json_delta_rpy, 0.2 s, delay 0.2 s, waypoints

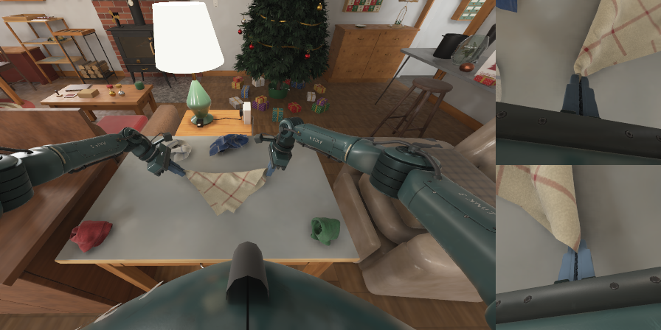R 589 -82 801, -1 25 -97, 100 3 0, 2. L 586 254 804, 10 -56 -82, -98 -18 0, 2. Base. Head 0 45. Camera 111 0 1319, 71 0 -71, 0 -100 0

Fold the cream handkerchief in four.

{"right": {"position": {"x": -0.4, "y": 0.0, "z": 0.1}, "rotation": {"roll": 0.0, "pitch": 0.2, "yaw": -0.1}, "grip": 0.29}, "left": {"position": {"x": -0.4, "y": -0.1, "z": -0.3}, "rotation": {"roll": 0.3, "pitch": 0.0, "yaw": 0.7}, "grip": 0.03}, "base": {"forward": 0.0, "left": 1.0, "turn_left": 0.0}, "head": {"pan": 0.0, "tilt": 0.2}}
